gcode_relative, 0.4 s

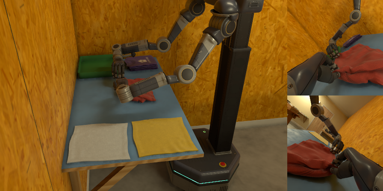R 567 -28 850, 2 58 -82, 3 82 58, 3, tips 16 35 125, 22 53 126, 4 53 126, -13 48 122, -28 49 109. L 567 129 850, 2 -58 -82, -3 82 -58, 2, tips 16 -34 125, 22 -51 126, 3 -53 128, -13 -48 122, -28 -49 109. Base. Camera 641 1411 1564, -12 -86 -50, -99 15 -1

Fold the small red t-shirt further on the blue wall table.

T1 G91 G1 X5.5 Y-2.4 Z-18.9 A0.6 B0.1 C0.2 S0.0
T2 G91 G1 X5.9 Y2.5 Z-18.7 A-0.8 B-0.2 C-0.2 S0.0
